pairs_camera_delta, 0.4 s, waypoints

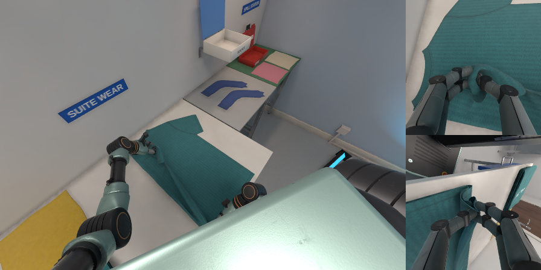R 45 377 650, -61 71 35, -39 12 -91, 0, tips 0 -2 141, 12 10 146, -12 4 144. L -279 68 855, 25 8 97, 79 56 -25, 0, tips 0 8 144, 12 -9 145, -12 -8 145. Base. Head -22 54. Camera 1605, 0 -59 -81

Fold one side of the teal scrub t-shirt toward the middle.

R: position x=+9 y=+3 z=+16 rotation rx=-0.6 ry=-0.4 rz=+0.3 thumb thumb_x=+0 thumb_y=+6 thumb_z=-3 index index_x=+0 index_y=-10 index_z=-4 middle middle_x=+0 middle_y=-5 middle_z=-2 | L: position x=+5 y=+9 z=+22 rotation rx=+1.5 ry=-1.3 rz=+0.1 thumb thumb_x=+0 thumb_y=-10 thumb_z=-5 index index_x=+0 index_y=+10 index_z=-4 middle middle_x=+0 middle_y=+9 middle_z=-4 | base forward=+0 left=+0 turn_left=+0.0
